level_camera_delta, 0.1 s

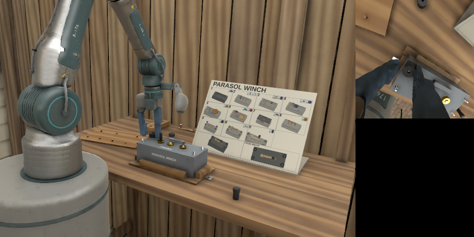R -65 368 1100, 9 100 -2, 96 -9 -26, 36. Base. Camera 465, 1 27 96, 100 -4 0

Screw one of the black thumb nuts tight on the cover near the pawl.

R503499503500479500500
